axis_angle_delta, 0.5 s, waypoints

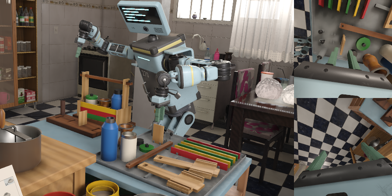R 491 -369 1136, 23 -8 -97, 33 94 0, 110. L 299 501 921, 0 0 -100, 87 49 0, 30. Base. Camera 1090 1837 1397, -46 -86 -23, -89 45 7

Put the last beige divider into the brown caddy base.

right position: 0.0 0.0 0.0
left position: -0.1 -0.2 -5.7; rotation: 0.34 0.94 -0.03 0.8
base: 0.0 0.0 0.0
